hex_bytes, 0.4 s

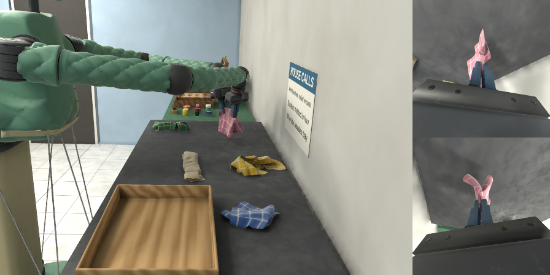R 149 430 1807, -8 97 24, -82 7 -57, 4. L 102 430 1877, 19 97 -17, 82 -6 57, 5. Base. Camera 1431, 1 29 96, 100 -2 0

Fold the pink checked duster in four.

8907067F38FC833ABBF9878A9EB84586D7D6AD3F61800800800
